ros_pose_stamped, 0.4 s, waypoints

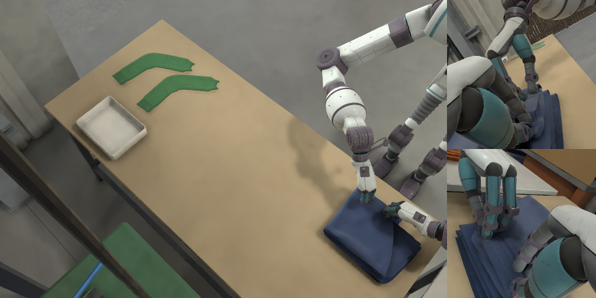R 692 -25 61, 0 24 -97, 76 63 16, 10, tips 22 43 153, 30 73 154, 6 73 154. L 689 89 58, 1 -47 -89, -18 87 -46, 0, tips 22 -51 152, 29 -70 155, 6 -64 153. Base. Camera 1550 57 1677, -34 -35 -88, -69 72 -2
right_pose: {position: {x: 0.6925, y: -0.0248, z: 0.0607}, orientation: {x: -0.414, y: -0.902, z: -0.112, w: 0.049}}
right_gripper: {position: 0.0101}
right_thumb: {thumb_x: 0.0215, thumb_y: 0.0428, thumb_z: 0.1530}
right_index: {index_x: 0.0296, index_y: 0.0732, index_z: 0.1539}
right_middle: {middle_x: 0.0060, middle_y: 0.0734, middle_z: 0.1545}
left_pose: {position: {x: 0.6889, y: 0.0888, z: 0.0578}, orientation: {x: 0.089, y: -0.967, z: 0.239, w: 0.017}}
left_gripper: {position: 0.0000}
left_thumb: {thumb_x: 0.0216, thumb_y: -0.0511, thumb_z: 0.1520}
left_index: {index_x: 0.0294, index_y: -0.0697, index_z: 0.1551}
left_middle: {middle_x: 0.0059, middle_y: -0.0642, middle_z: 0.1525}
base: {forward: 0.0000, left: 0.0000, turn_left: 0.000}

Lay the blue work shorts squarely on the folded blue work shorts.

right_pose: {position: {x: 0.6925, y: -0.0247, z: 0.0594}, orientation: {x: -0.414, y: -0.902, z: -0.111, w: 0.050}}
right_gripper: {position: 0.0110}
right_thumb: {thumb_x: 0.0205, thumb_y: 0.0418, thumb_z: 0.1540}
right_index: {index_x: 0.0306, index_y: 0.0733, index_z: 0.1549}
right_middle: {middle_x: 0.0061, middle_y: 0.0734, middle_z: 0.1546}
left_pose: {position: {x: 0.6870, y: 0.0994, z: 0.0566}, orientation: {x: 0.090, y: -0.967, z: 0.238, w: 0.017}}
left_thumb: {thumb_x: 0.0258, thumb_y: -0.0817, thumb_z: 0.1376}
left_index: {index_x: 0.0287, index_y: -0.0442, index_z: 0.1438}
left_middle: {middle_x: 0.0066, middle_y: -0.0566, middle_z: 0.1486}
